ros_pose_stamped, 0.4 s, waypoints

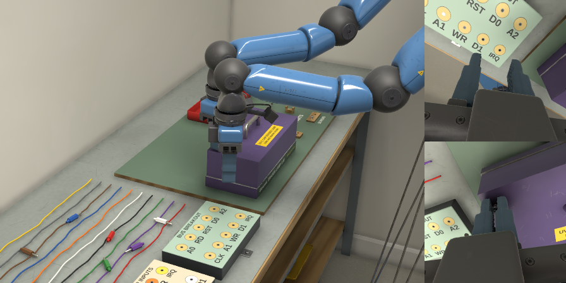R 633 -18 135, 0 0 -100, -64 -77 0, 8. L 628 167 158, 0 0 -100, -9 -100 0, 36. Base. Camera 788 1434 873, -9 -89 -45, -100 8 2
right_pose: {position: {x: 0.6332, y: -0.0181, z: 0.1346}, orientation: {x: 0.941, y: -0.339, z: 0.001, w: 0.000}}
right_gripper: {position: 0.0076}
left_pose: {position: {x: 0.6283, y: 0.1675, z: 0.1585}, orientation: {x: 0.999, y: -0.044, z: -0.002, w: 0.001}}
left_gripper: {position: 0.0361}
base: {forward: 0.0000, left: 0.0000, turn_left: 0.000}

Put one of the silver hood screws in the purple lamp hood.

right_pose: {position: {x: 0.6321, y: -0.0186, z: 0.1320}, orientation: {x: 0.941, y: -0.339, z: 0.001, w: 0.001}}
right_gripper: {position: 0.0002}
left_pose: {position: {x: 0.6286, y: 0.1672, z: 0.1584}, orientation: {x: 0.999, y: -0.044, z: -0.002, w: 0.001}}
base: {forward: 0.0001, left: -0.0001, turn_left: 0.000}
